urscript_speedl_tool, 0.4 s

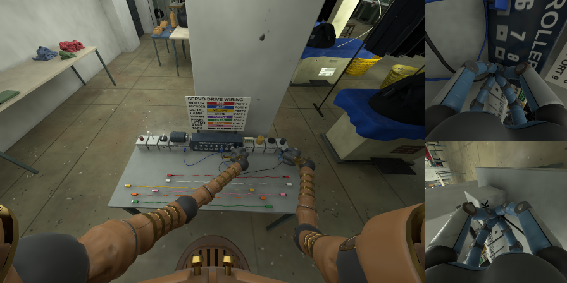R 548 918 661, -2 61 79, -75 51 -41, 8, tips 0 -11 172, 16 -6 174, -4 16 174, -9 1 171. L 193 921 671, 7 61 79, -73 -51 46, 6, tips 0 10 173, 16 6 176, -4 -16 176, -10 -1 173. Base. Head 0 50. Camera 973, 0 77 64, 100 0 0

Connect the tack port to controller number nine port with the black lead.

speedl(in_tool([-0.005, -0.003, 0.013, 0.13, -0.17, 0.02]), a=5) # right
rq_move(255) # right
set_thumb([0.000, 0.000, 0.000]) # right
set_index([0.000, 0.000, 0.000]) # right
set_middle([0.000, 0.000, 0.000]) # right
set_ring([0.000, 0.000, 0.000]) # right
speedl(in_tool([-0.005, 0.003, 0.013, -0.14, -0.18, -0.01]), a=5) # left
rq_move(255) # left
set_thumb([0.000, 0.000, 0.000]) # left
set_index([0.000, 0.000, 0.000]) # left
set_middle([0.000, 0.000, 0.000]) # left
set_ring([0.000, 0.000, 0.000]) # left
set_base([-0.001, 0.000, -0.001])
set_head([0.00, 0.00])
